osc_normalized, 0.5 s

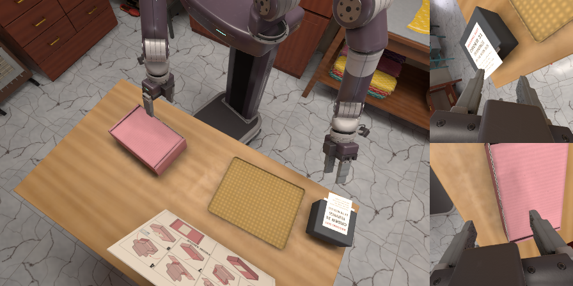R 442 75 957, 21 4 -98, 97 14 21, 84. L 186 643 930, 41 51 -75, -39 -65 -65, 52. Base. Camera 627 537 1656, -29 -29 -91, -73 68 1

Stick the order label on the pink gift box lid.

[-0.002, 0.000, 0.001, 0.000, 0.000, 0.000, -0.79, -0.146, 0.283, -0.008, 0.275, -0.096, -0.281, -0.04, 0.000, 0.000, 0.000]
